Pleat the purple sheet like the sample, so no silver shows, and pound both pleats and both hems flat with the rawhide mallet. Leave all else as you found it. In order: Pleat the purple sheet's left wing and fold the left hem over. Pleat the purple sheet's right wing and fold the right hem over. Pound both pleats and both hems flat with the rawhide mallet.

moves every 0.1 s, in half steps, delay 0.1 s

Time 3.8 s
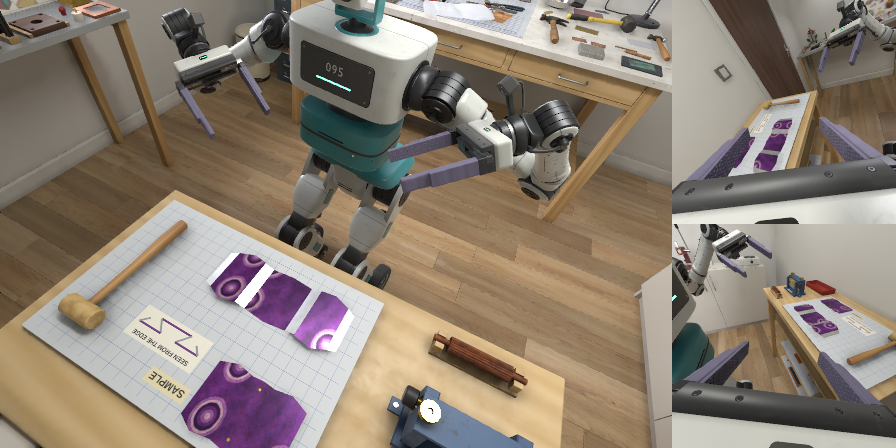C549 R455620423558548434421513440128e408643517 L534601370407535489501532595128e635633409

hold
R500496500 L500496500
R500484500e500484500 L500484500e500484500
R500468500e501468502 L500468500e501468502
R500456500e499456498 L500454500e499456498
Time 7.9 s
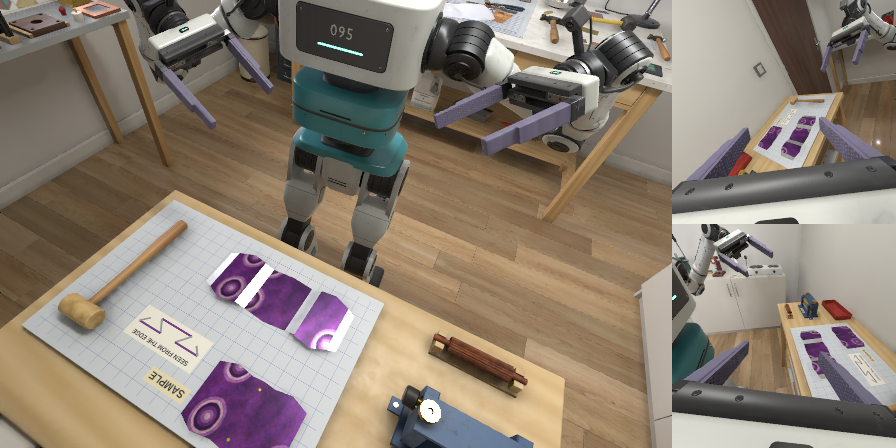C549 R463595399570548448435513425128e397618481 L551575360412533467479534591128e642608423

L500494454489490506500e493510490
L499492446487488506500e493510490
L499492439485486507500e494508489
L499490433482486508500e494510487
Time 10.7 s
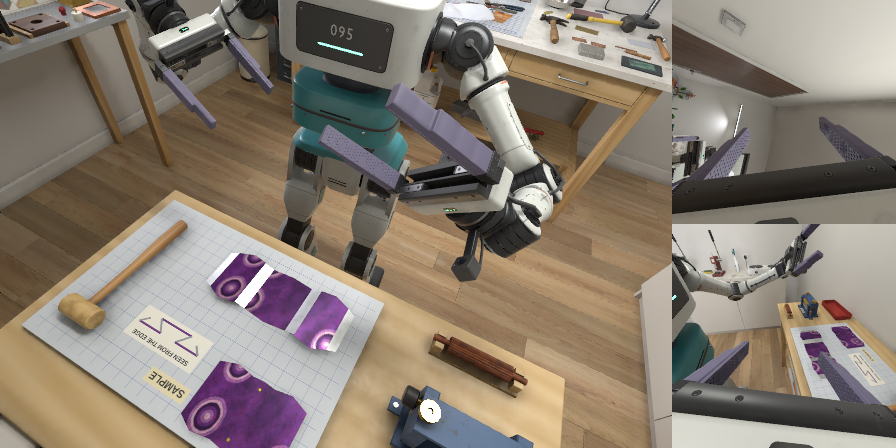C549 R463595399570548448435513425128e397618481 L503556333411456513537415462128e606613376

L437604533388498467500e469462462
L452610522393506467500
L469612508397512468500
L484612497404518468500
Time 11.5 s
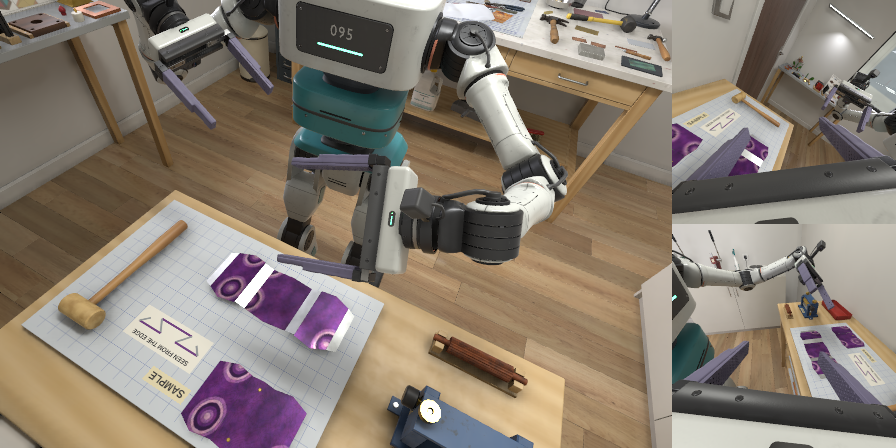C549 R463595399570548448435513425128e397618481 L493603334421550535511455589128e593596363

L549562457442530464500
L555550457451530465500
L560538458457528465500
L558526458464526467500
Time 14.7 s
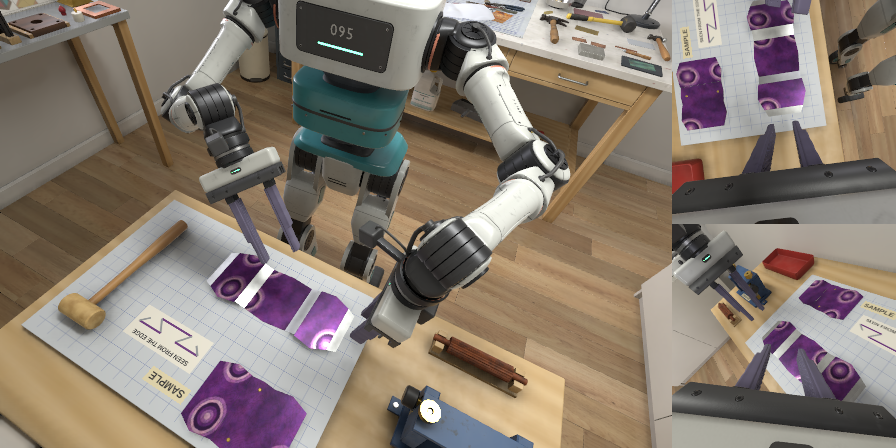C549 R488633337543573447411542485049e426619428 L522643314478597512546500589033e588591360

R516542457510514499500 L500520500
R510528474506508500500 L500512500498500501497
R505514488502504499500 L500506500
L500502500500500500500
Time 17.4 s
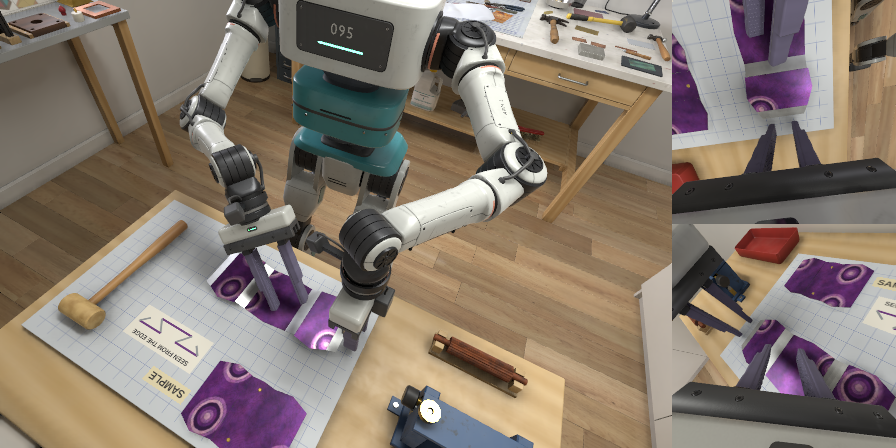C549 R491652328539576448410543495048e432623427 L521654314506600496546500589030e579592359

hold
R502532499 L499510496
R502536499 L497516497503500503500
R502540499 L495524497504500505500
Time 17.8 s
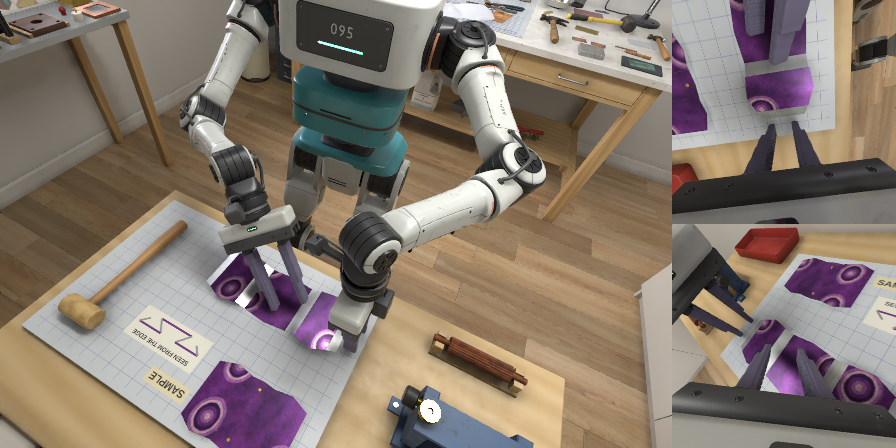C549 R491652328539575447410543494047e432623428 L521656314505600497546500589030e578593359

R501544497 L493528498504500505500
R501546497 L490524501504500505500
R501548497 L484524503
L477524507
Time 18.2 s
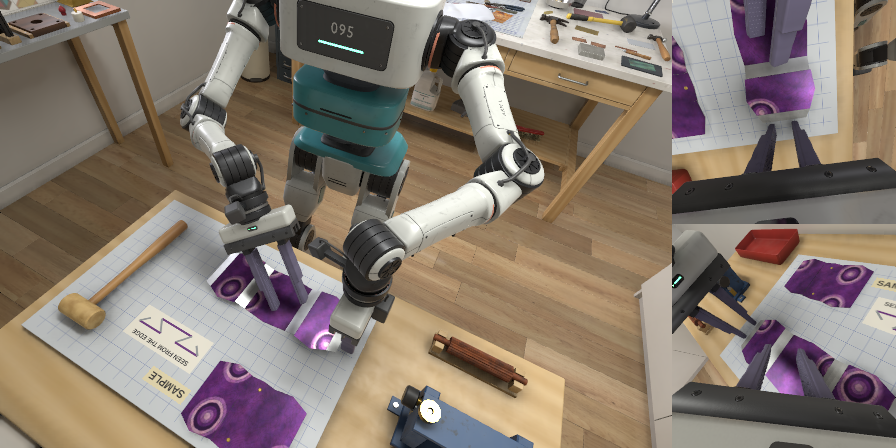C549 R491652328539575447410542494047e432623428 L520657315502600499546500589030e578593360

L470524512
L463524516
L454524521503500503500
L450524522504502505500
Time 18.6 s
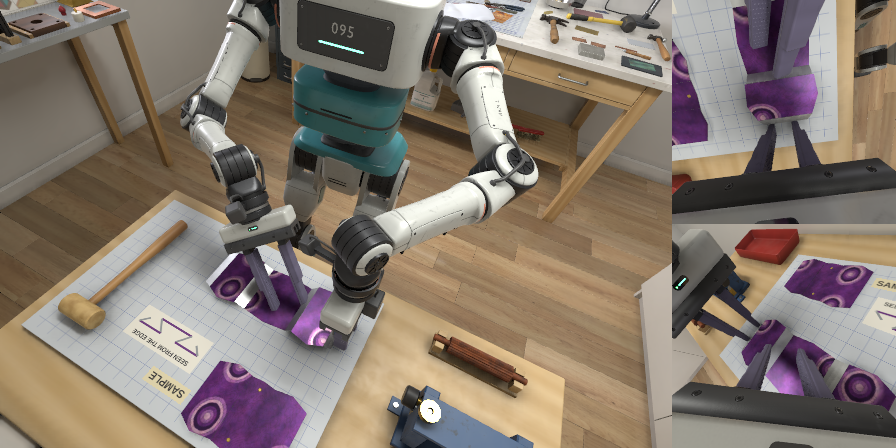C549 R491652328538575447409542494047e432623428 L515657317502600499545500589030e575594359

L454522521
L458520520
L454518521503502503500
R503546497506500500500 L456512520505502509500
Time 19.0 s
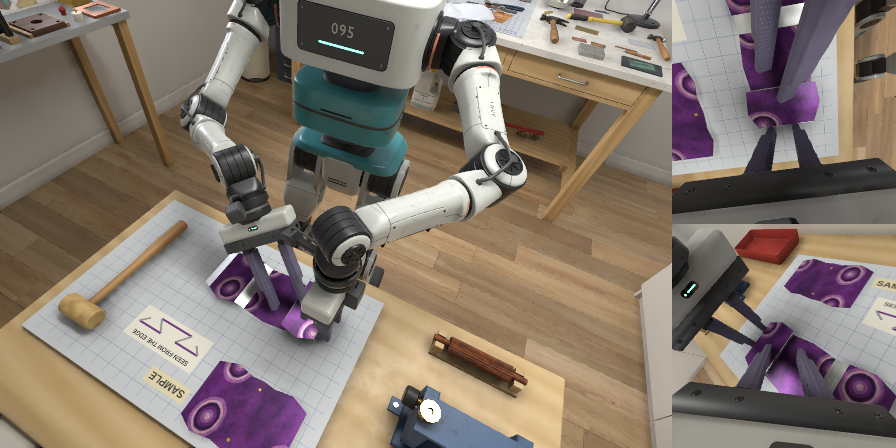C549 R491652328538575447409542494047e432623428 L508657321502600499545500589030e570594359

R503546497506500506500 L461508517507502517500
R504544499506498511500 L467504515512502525500
R504540499505498515500e521504493 L472502511517502532500
R504538499504500518500e522502491 L479500507520502536500
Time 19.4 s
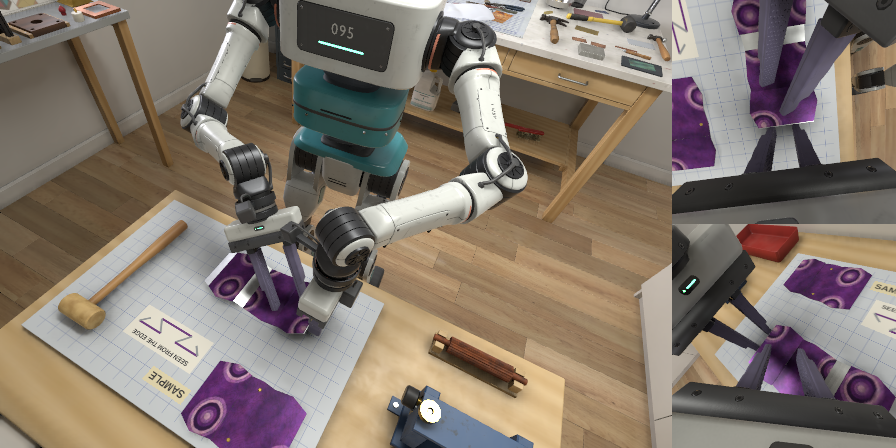C549 R491653328530579447406532495048e434622425 L504656323487599506545500589030e575596360

R504534499504500518500 L483500506518502536500
R504528499504498518500 L487502504517502534500
R504524499503500522500 L487502504517502532500
R506522498502500527500 L489504504513502527500
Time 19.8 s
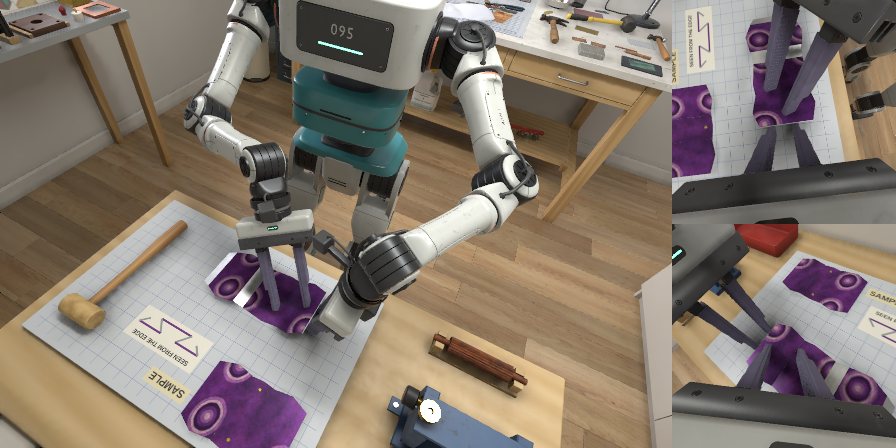C549 R491653328518583447402518495048e437619422 L504656323465592518545500589030e582600362

R508522499500500527500e520480477 L490506503511502520500
R512524498502500525500e515470474 L496504501506500513500
R513526496503498522500e517468474 L505502496504500507500
R517530494502498520500e522474478 L516492491
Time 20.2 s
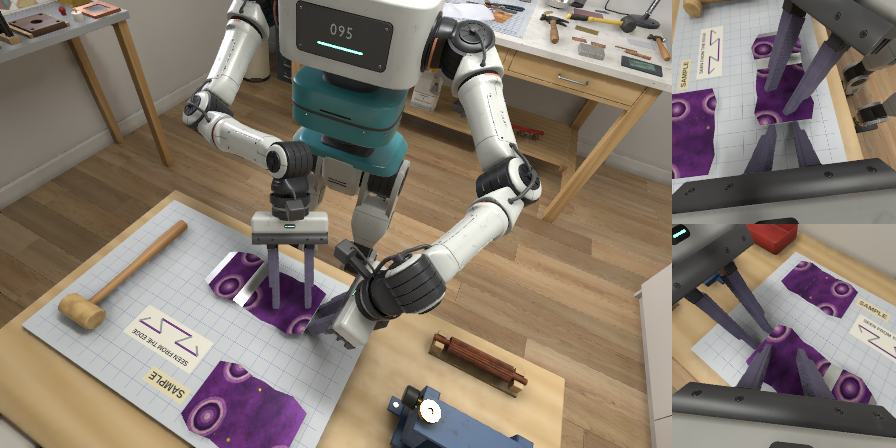C549 R493653328502584446400498494047e440612417 L505655322457587522546500589030e584602363

R517534494502500518500e527482481 L526480483500500500500
R512536498502500518500e527486485 L531466479497500497500
R505532503504500518500e522486489 L536464482496500493500
R503536501504500513500e518490490 L529474484498500492500
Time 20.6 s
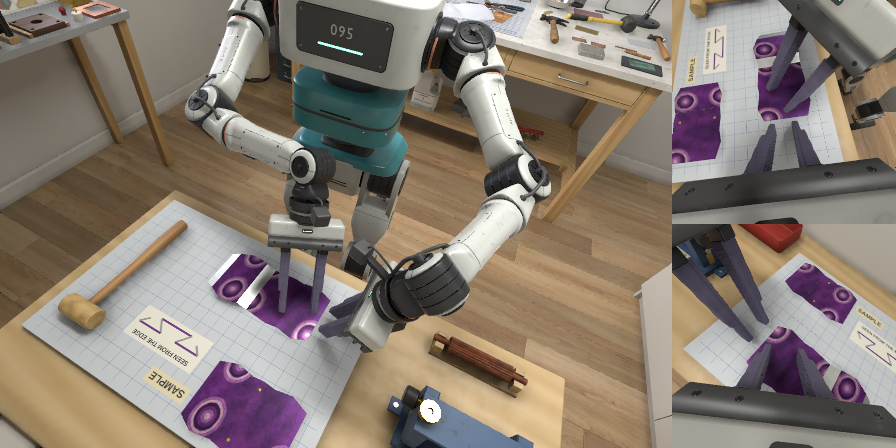C549 R495654327493583445401488495047e444608413 L511649319459589520546501589030e587598362

R503540501e511496494 L518486486
R501542502506500504500e508500498 L510498491501500497500
hold
hold
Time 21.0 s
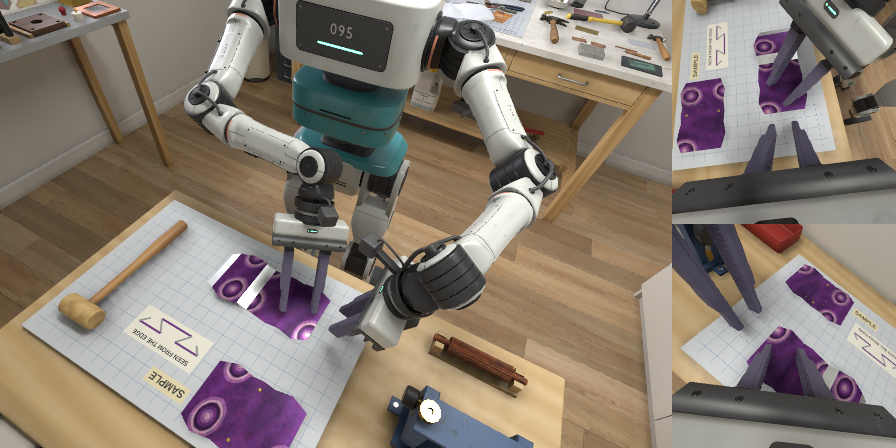C549 R495654327491582444401486495047e444606412 L514647318461590520546500589030e587596362

hold
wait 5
R503542503506502504493 L504502492
R505540503506502504487e511498496 L511500488501500502500
R507540502 L520494483501502504500
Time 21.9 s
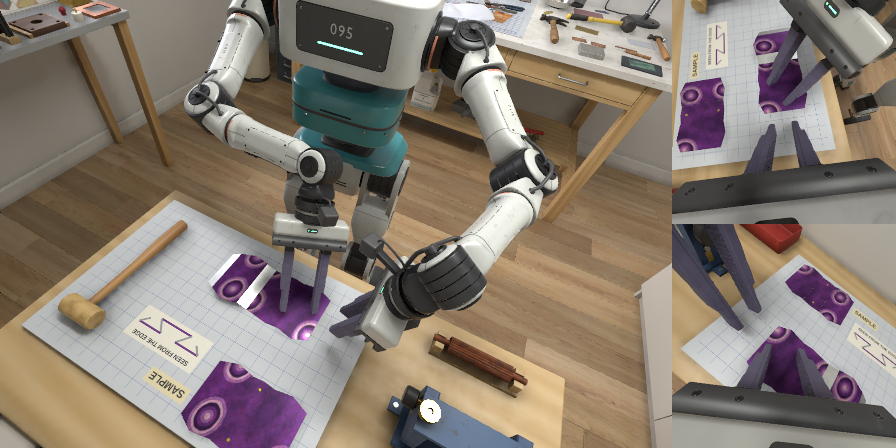C549 R495654327491582444401486496046e444605412 L514646317461590519546501589030e588596361

R509538503 L524490482503502503500
R511538503507502502500 L522490484503502503500
L517494486
R501536502506500498500 L508498491
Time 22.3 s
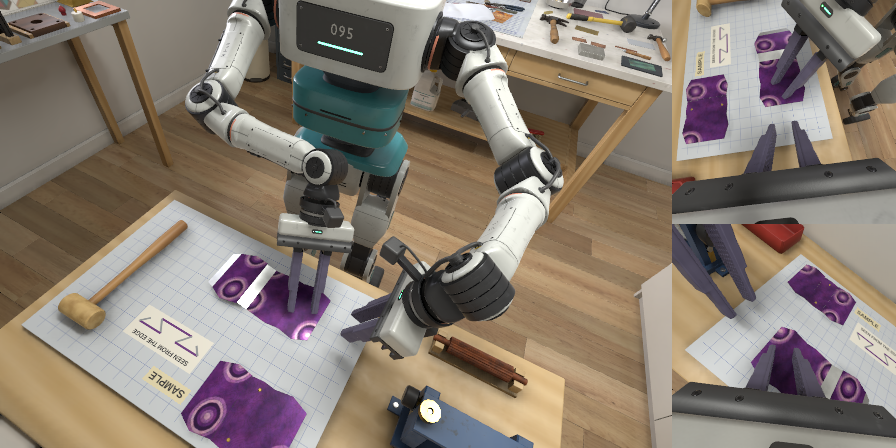C549 R497654327490583444401486496032e445604411 L519643315459589521547501588030e589594361

R501536502506500494503 L503502495
R499540503508500485500 L501504496
R499544503507500477511
R501544504507500477500
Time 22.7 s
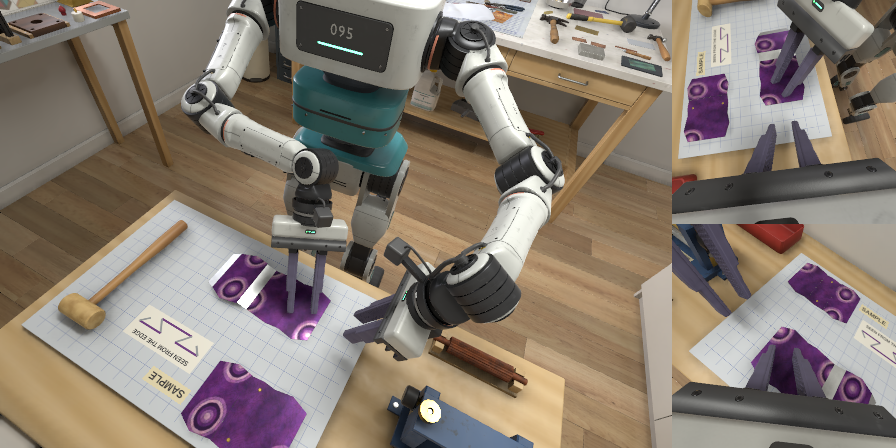C549 R496655327501583445400498496033e440606413 L519643314459589521547501588030e589594361

R503546503506500481518
R497546503506502487500
R497548503508502493500
R499550503
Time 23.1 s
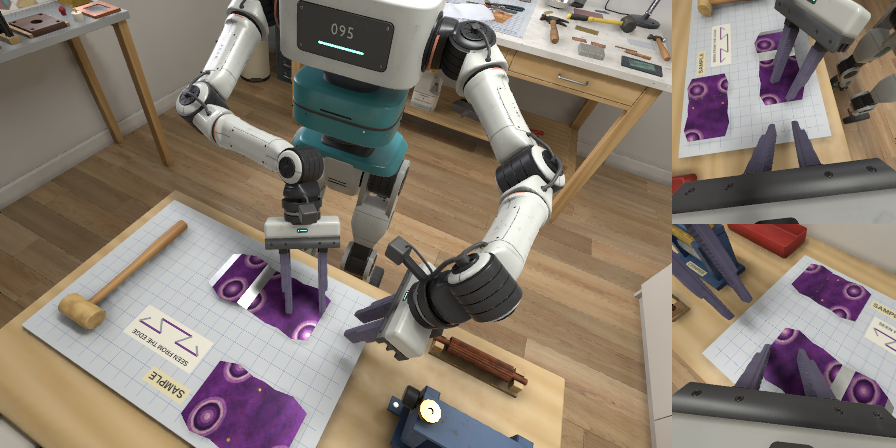C549 R498654327508582444400507495050e438608415 L519643315459589521547501588030e589594361

R499550503
R499550503
R499550504510502497500
R499548504509502501500
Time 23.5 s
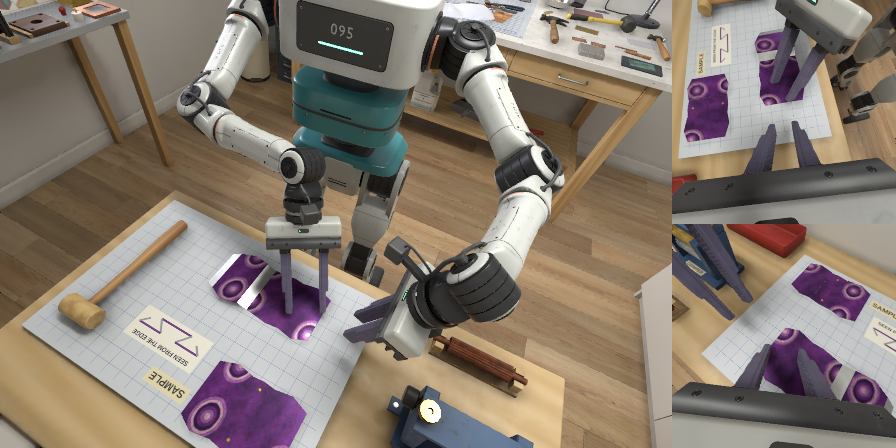C549 R498654327507583444400505495051e439608414 L519643315459589521547501588030e589594361

R501546504509500508500
R501544504507500517500
R501540504507500521500
R499538504508500518500
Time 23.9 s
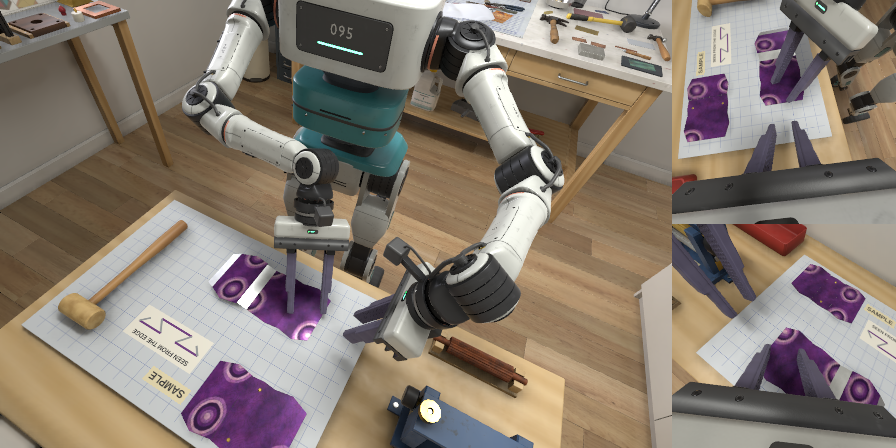C549 R499654327496583444400493496049e444605412 L519643314459589521547501588030e589594361

R497538503507502515500
hold
hold
hold
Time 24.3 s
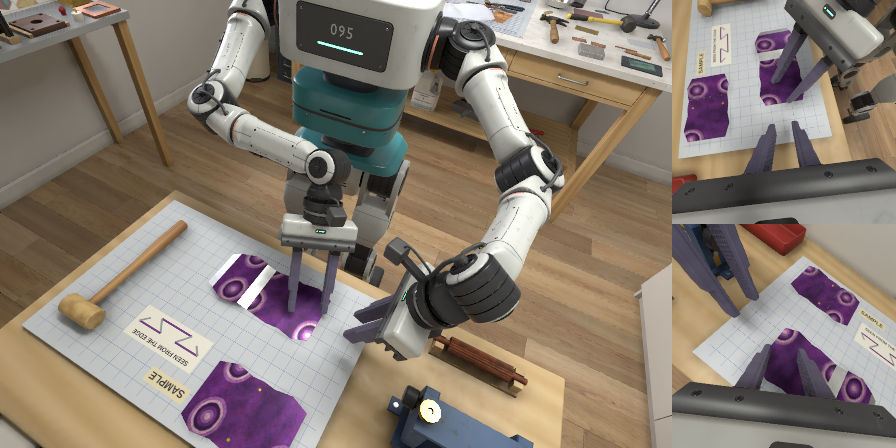C549 R499654327492582444401488496049e446604411 L519643314459589521547501588030e589594361

R497526505508496506500 L501500496503496501503
R499508504510490505500 L499494496507490502505
R500474506510482505500 L497486499509482501500
R496440508509476503496 L492478502511474503507
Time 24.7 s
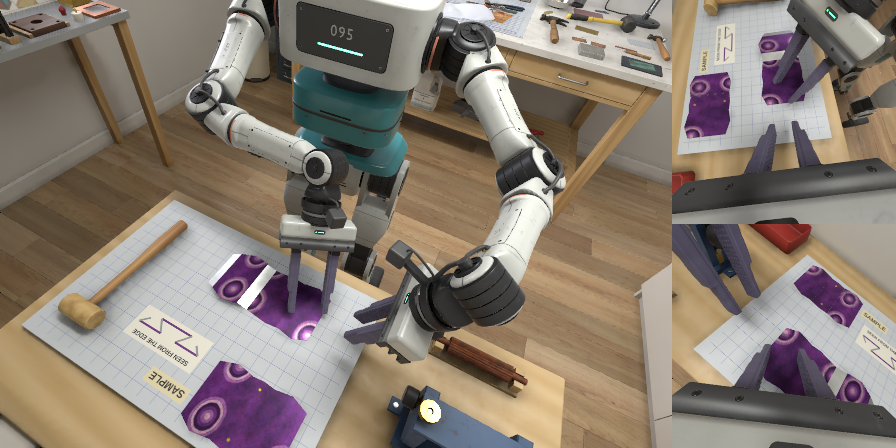C549 R499652327495585447401487489051e444603410 L519642314456587522540497592030e590594361

R484428509507472502500 L483478507513470502500
R469448516506470500493 L471482514514470504503
R452474522508468499500 L456488520514468504500
R442492527508468499496 L447492525516466503500
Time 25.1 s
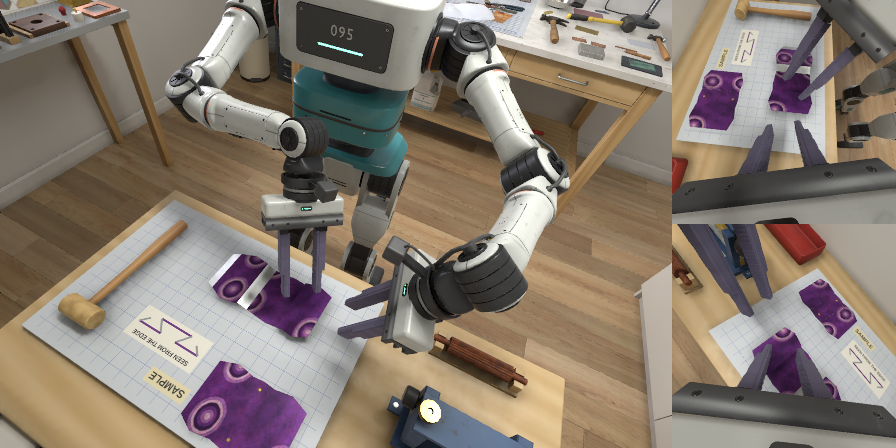C549 R493641331506587452407488466044e433597412 L513637317450584519518488598040e592595362

R436500531508468499500 L444494529516466503500
R435502532508470499497 L442492529516466503504
R434502530508470498500 L444494529516466503500
R435502532508468498497 L443494527516466503500
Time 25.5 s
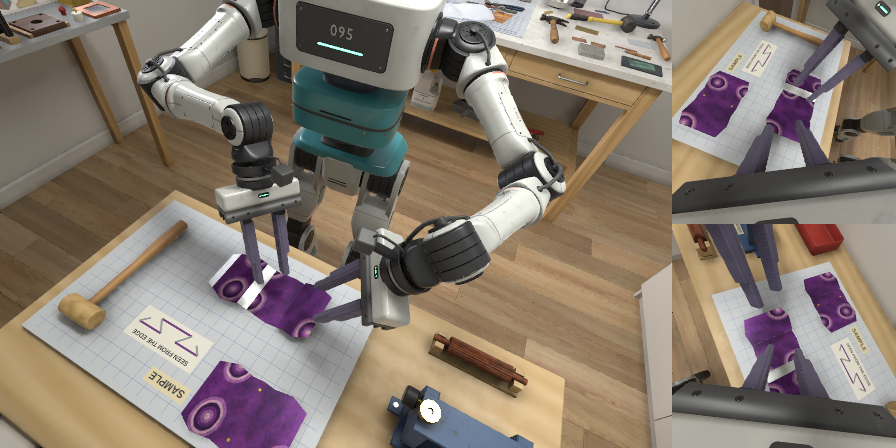C549 R477641338519590460419492442035e419597420 L499635324443581514490476596044e592598363

R435502532506468500500 L443494527516466503500
R435504532506468500496 L444496529516466503505
R431512533508468499500 L445506526514468504500
R427518534508468499500 L447518525514468504500
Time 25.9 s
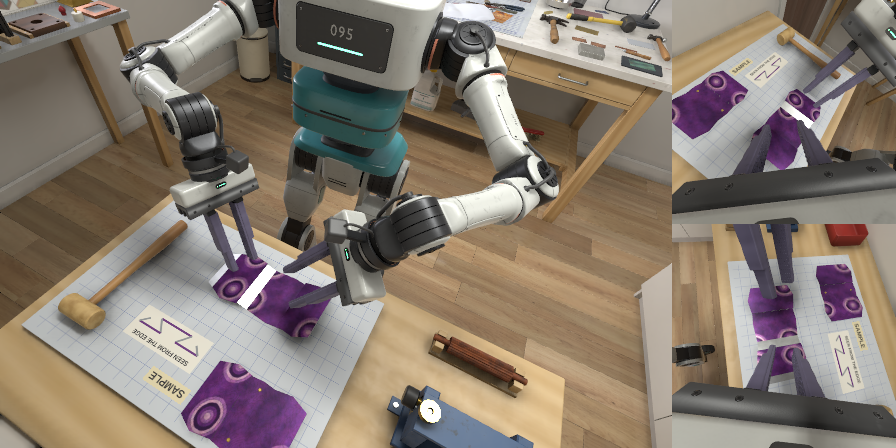C549 R464641344527591469433495426031e409596428 L488635329439578509470466589049e590601364

R429526533508466499500 L451528524514470504500
R433530532508468499500 L455534523513474502500
R447526525506476500500 L468528517509480503500
R466516517504484501500 L480518509505486503500
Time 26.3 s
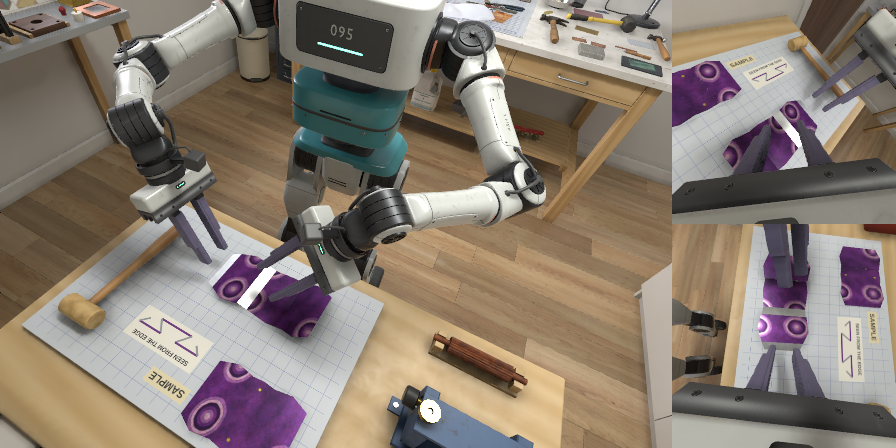C549 R450647351533592481451500413031e403597434 L479641334436577504454458578049e588605365

R486506509 L491510505
R496502501 L497504503502498499500
L500500500
hold
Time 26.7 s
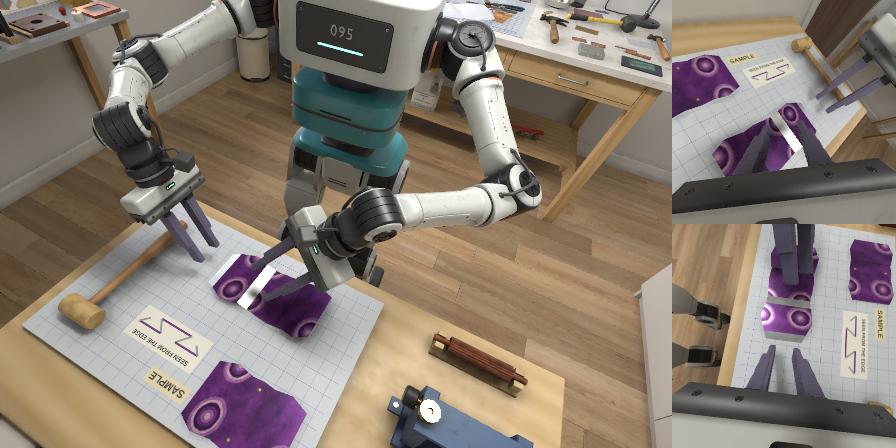C549 R448648352533593483453500411031e403597435 L478642334436576503452456576049e587606365

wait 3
L501498502
L501498504
L501498502
hold
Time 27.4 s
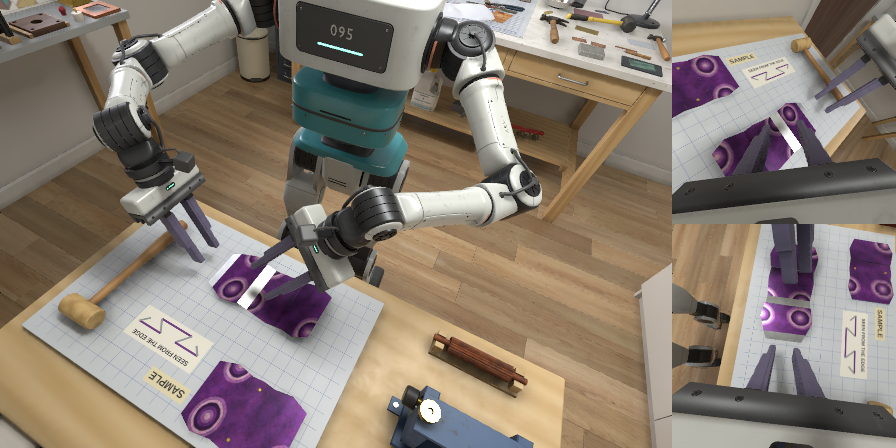C549 R448648352533593483453500412031e403597435 L478642335436576503452456576049e587606365

hold
R500504500502500506500 L500504500
R502508499506500511500 L500510500
R503514497510498518500 L500520500
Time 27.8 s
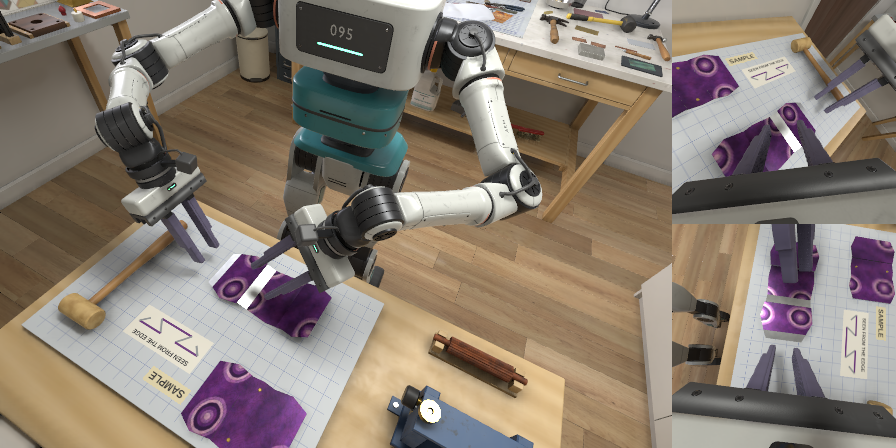C549 R448649352528595485453500411031e404596433 L478643335436576503452456576049e587606365

R501518497515498527500 L499524498
R501520497516500531500 L499528498
R503520497514500531500 L500530500
R503524497513500527500 L500534500
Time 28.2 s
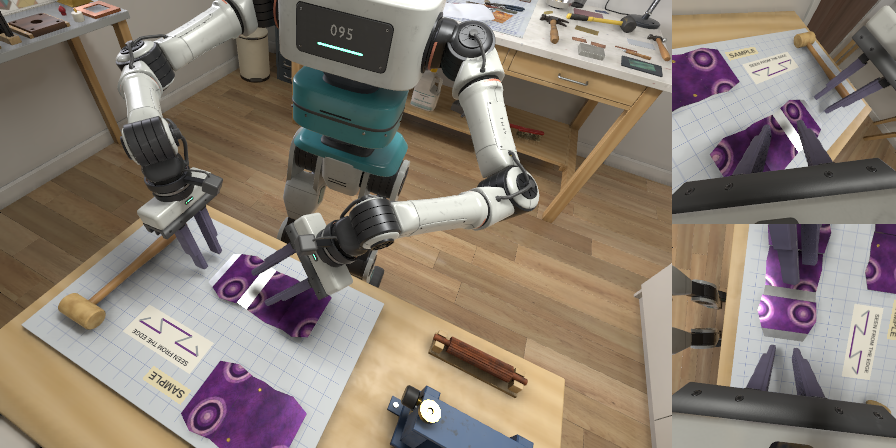C549 R449653351509599495454500411031e413592423 L478649334436576503452456576049e587609366

R503526497511500520500 L500536500
R505528496506500513500 L500536500
R507526496 L498540501500498500500
R508520493501500502500 L498544501
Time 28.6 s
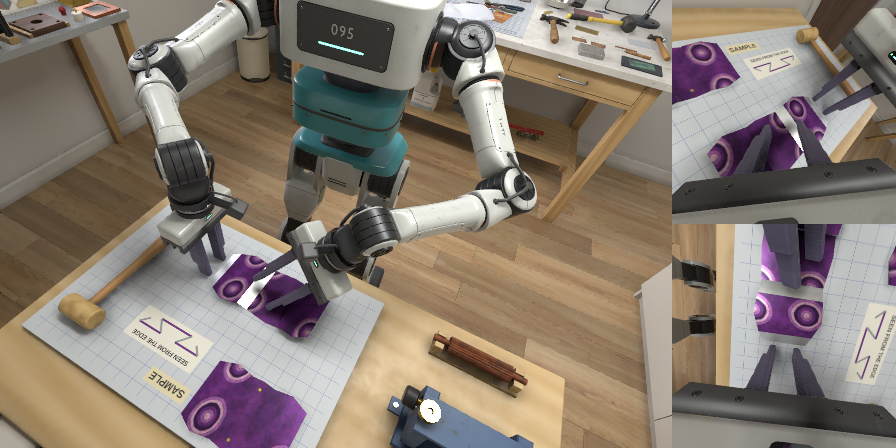C549 R450657351498600500454499411031e419592418 L478652334434575501452457577047e588610367

R514522491 L499546503
R523522486
R530522482
R538522479
